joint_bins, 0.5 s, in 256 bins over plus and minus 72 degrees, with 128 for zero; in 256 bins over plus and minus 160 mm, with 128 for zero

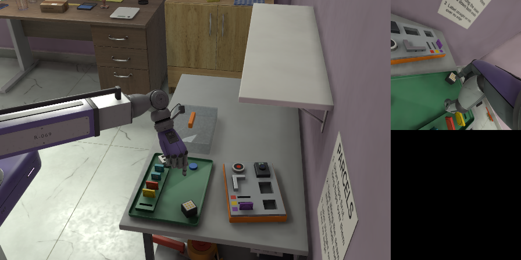R joints -41 84 88 -37 -86 95, 557 298 128, 0 -1 -100, 65 -76 0, 34, tips 15 11 122, 16 84 123, 6 36 87, -8 32 78, -18 32 70. Torso joints 650. Base. Camera 752 -658 997, -12 80 -59, 99 15 0

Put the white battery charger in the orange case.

111 123 163 131 120 149 101 128 128 128 128 128 128 128 128 128 128 128 128 128 128 128 128 128 128 128
